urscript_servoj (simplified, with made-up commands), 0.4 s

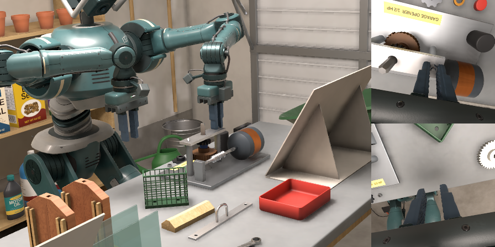R joints 111 57 -103 118 -78 88 -120, 396 -228 162, 1 0 -100, -1 -100 0, 24. L joints 102 22 -100 92 101 -84 -113, 468 58 126, 0 0 -100, 3 100 0, 12. Torso joints 313. Base. Camera 1488 -1330 625, -61 74 -27, 78 62 -6
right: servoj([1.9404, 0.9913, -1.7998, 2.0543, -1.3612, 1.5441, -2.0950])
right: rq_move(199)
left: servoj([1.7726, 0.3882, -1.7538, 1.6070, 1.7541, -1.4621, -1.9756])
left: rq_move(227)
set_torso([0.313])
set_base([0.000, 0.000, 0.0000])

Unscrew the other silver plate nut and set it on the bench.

right: servoj([1.9418, 0.9913, -1.7989, 2.0537, -1.3596, 1.5457, -2.0954])
left: servoj([1.8117, 0.3812, -1.8028, 1.6064, 1.7918, -1.4269, -1.2660])
left: rq_move(255)
